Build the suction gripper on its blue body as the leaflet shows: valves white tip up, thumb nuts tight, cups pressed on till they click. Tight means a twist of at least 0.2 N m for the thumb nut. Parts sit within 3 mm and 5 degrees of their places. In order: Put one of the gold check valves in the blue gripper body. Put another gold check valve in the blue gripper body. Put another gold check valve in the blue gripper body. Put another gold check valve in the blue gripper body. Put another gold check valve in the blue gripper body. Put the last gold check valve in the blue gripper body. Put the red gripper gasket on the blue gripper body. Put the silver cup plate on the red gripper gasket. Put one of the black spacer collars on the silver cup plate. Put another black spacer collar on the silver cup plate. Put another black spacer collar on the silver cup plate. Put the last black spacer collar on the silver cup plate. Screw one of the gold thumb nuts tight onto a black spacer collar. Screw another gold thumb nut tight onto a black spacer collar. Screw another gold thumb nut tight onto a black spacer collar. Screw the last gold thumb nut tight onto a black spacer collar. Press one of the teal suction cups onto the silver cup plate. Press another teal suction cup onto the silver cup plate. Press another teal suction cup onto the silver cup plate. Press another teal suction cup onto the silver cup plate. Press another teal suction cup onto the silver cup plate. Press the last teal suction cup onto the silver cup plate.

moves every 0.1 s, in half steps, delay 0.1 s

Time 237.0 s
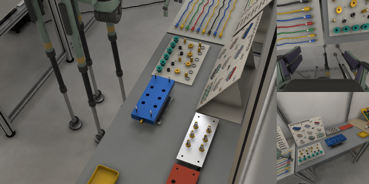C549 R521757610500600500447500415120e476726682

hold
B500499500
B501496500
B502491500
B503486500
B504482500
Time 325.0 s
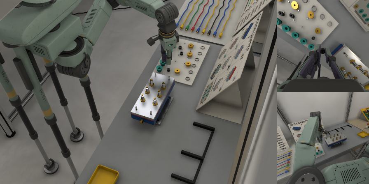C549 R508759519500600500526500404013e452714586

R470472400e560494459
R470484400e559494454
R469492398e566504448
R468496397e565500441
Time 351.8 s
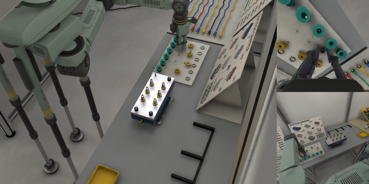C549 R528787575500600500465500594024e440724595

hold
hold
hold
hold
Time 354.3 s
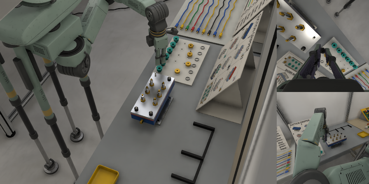C549 R499755516501600501465500594013e446713588

R479504454e533512489
R488512473e519508494
R495514488
R497512497
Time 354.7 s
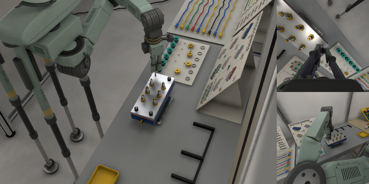C549 R495757510500600500465500594013e451715586

R500506500
hold
hold
R500500500
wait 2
R501506499
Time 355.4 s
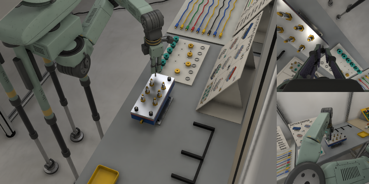C549 R495758510500600500465500594013e451715587

R501512499
R501516499
R500516500
R500520500
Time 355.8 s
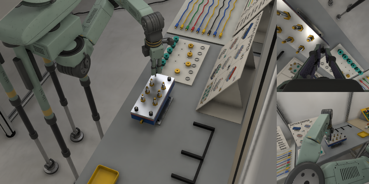C549 R496761510500600500466500594013e452716587

R500524500
R500520500
R500516500
R500510500
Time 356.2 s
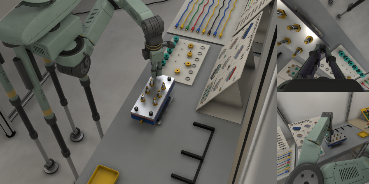C549 R496766510500600500465500594013e452718588

hold
hold
R500500500500500500514
R500500500500500500511
hold
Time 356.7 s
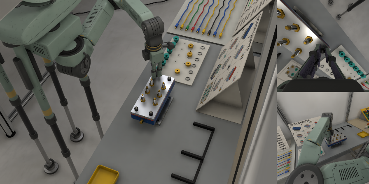C549 R496766510500600500465500594015e452718588

hold
hold
hold
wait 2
R500486500
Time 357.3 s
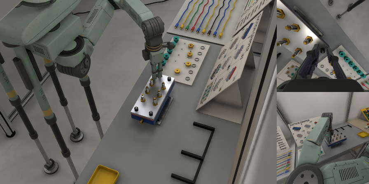C549 R496766510500600500465500594024e452718588

R501470501500500500511
R515458513
R533460530
R550490549
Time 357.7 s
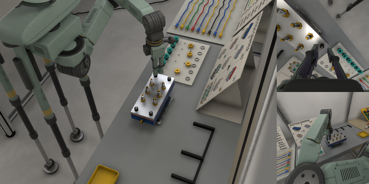C549 R499758513500600500465500594035e451716587

R564522561
R565548562
R560558556
R554558551
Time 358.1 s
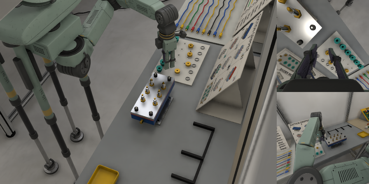C549 R512766525499600500465500594035e451723590

R545550543
R535544533
R526540525
R515530513
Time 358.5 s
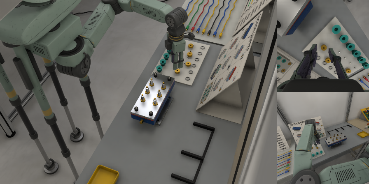C549 R520776533499600500465500594035e452729591

R508520506
R501512501
hold
hold
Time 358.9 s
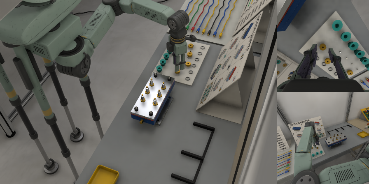C549 R521779534500600500465500594035e452730591

hold
hold
R500512500
R500522500
R500530500
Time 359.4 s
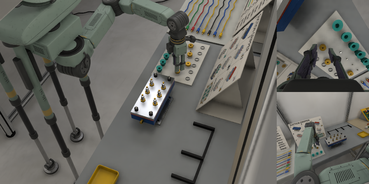C549 R521781534500600500465500594035e452731591

R500530500
R501524501
R500516500
hold
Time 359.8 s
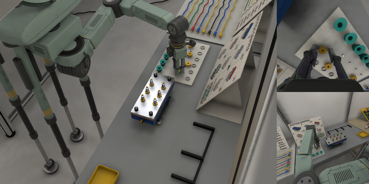C549 R521786534500600500465500594035e452734592

R499504501
hold
R500500500500500500474
hold
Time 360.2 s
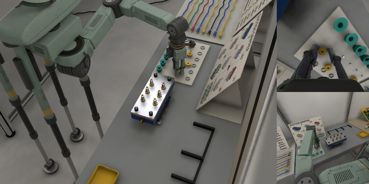C549 R521787534500600500465500594035e452734592

hold
hold
hold
hold
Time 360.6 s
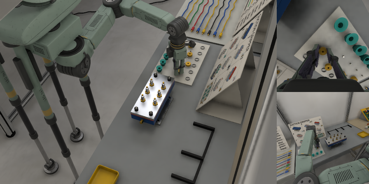C549 R521787534500600500465500594023e452734592

hold
hold
hold
hold
R500482500e501500499
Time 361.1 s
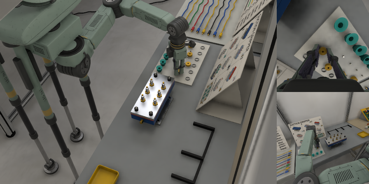C549 R521787534500600500465500594023e452734592

R499464499
R495440488500496500500
R490426474500492500500
R481420452500486500500
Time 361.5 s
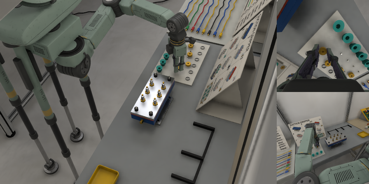C549 R520777532500600500463500593023e453728590

R474422437500478500500
R469424425501474501500
R467430422500474503500
R464446413499476501500e526456463
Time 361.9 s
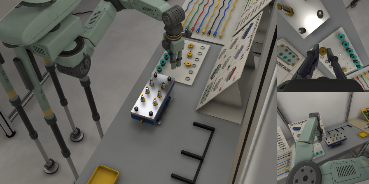C549 R515761518500600501449500586023e456716583

R460462406499476501500e541482462
R458478400500476500500e546486458
R461492401499476501500e549492453
R459498399499476501500e552494447
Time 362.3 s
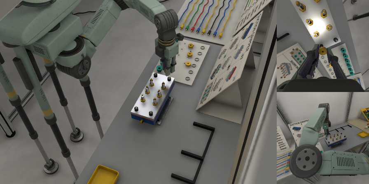C549 R506753498500600501434500575023e466712574

R458500400499474501500e546484441
R458500400499474499500e547486436
R458500400499476499500e550494430
R463500409499478501500e540486431
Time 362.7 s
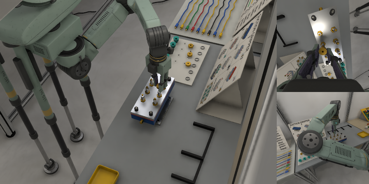C549 R496753475501600501421500561023e477709559

R468502421499480501500e534492436
R472510436497486500500e535512446
R479520454499492499500e527516462
R491522476500496500500
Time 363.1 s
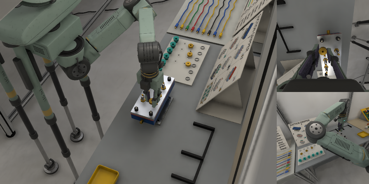C549 R490755460500600500414500551023e484709548

R498518491
R499512499
R500506500
hold
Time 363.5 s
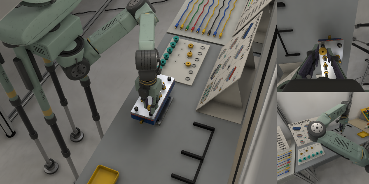C549 R489758458500600500413500550023e484710547

hold
R500500500
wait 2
R500504500
R500510500
R500512500
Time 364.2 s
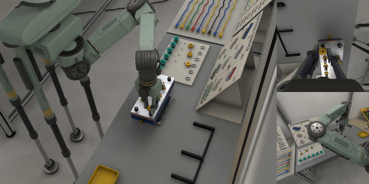C549 R489759457500600500413500550023e484710547

R500512500
R500512500
R500510500
R500506500
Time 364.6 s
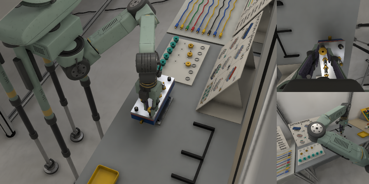C549 R489762457500600500413500550023e485711547

hold
hold
R500502500499524501500
R500502500499552501500
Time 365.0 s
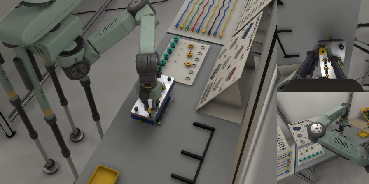C549 R489762457500600500417500555023e485712547

R500502500499580501500
R500502500500598500500e524552494
R500502500499604499500e520544492
R500502500499602501500e507516499
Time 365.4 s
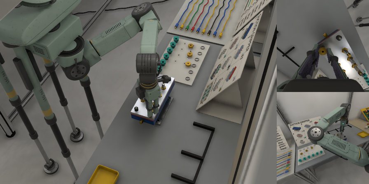C549 R489762457500600500468500595023e489721546

R500502500500606500500e503508500
R500502500499606499500e500504503
R500502500500606500500e503506500
R500502500500606500500e500500500
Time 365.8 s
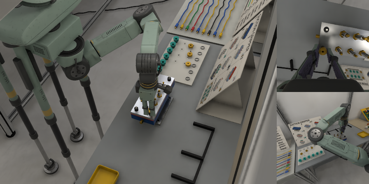C549 R489762458500600500545500589023e490722546

R500502500499604501500e501506501
R500502500500604500500e499498501
R499502499500604500500e497492503
R499502499500604500500e500500503
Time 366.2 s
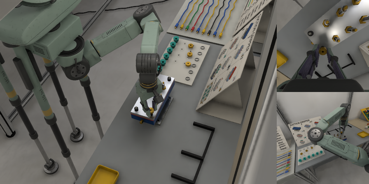C549 R489762458500600500595500532023e490721546

R499502499500606500500e500500503
R500502500499604501500e501506501
R499502499499604501500e500502503
R499502499500604500500e501504499
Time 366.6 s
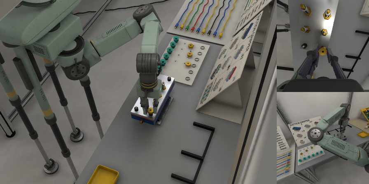C549 R489762458500600500589500455023e490721546

R499502499500604500500e500500500
R499502499500604500500e501504501
R499502499499604499500e497494503
R499502499500606500500e501504501
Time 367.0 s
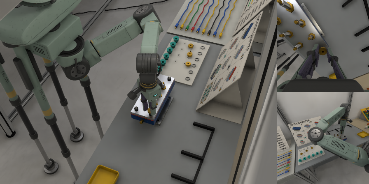C549 R489762458500600500533500406023e490721546

R499502499500606500500e500500503
R499502499499604501500e503508500
R499502499500604500500e500500503
R499502499500604500500e503506500
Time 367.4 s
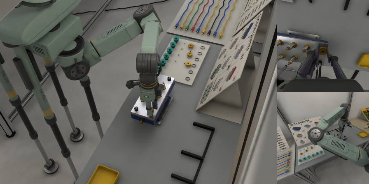C549 R489762457500600500457500410023e490721546

R499502499499606501500e500502503
R499502499500600500500e501504501
R500502500500582500500
R500502500499560501514
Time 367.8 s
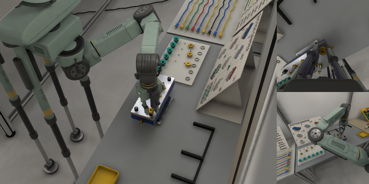C549 R489762457500600500408500461023e490723545

R500502500500532500509
R500502500500510500500
hold
hold
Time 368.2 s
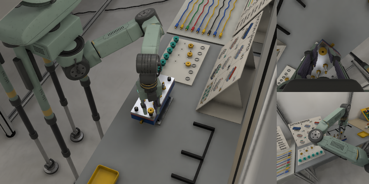C549 R489762457500600500403500475032e491725545

hold
R499500499500474500500
R499500499500444500500
R500498500500416500500
R500498500500400500500e478452512
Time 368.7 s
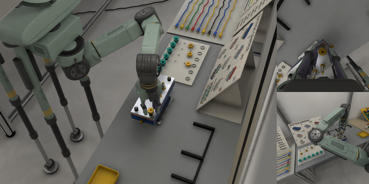C549 R489762457500600500414500449032e490721546

R500500500500392500500
R501500501500390500500
R501500501499392501500e490482504
R500498500499392501500e501504501
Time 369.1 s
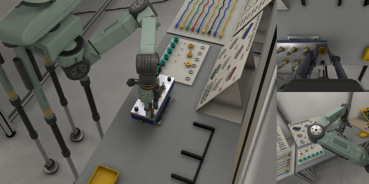C549 R489762457500600500477500403032e485713547

R500500500500392500500e500502500
R500500500500390500500e501504499
R500500500500388500500e500500500
R500500500501392501500e500498500
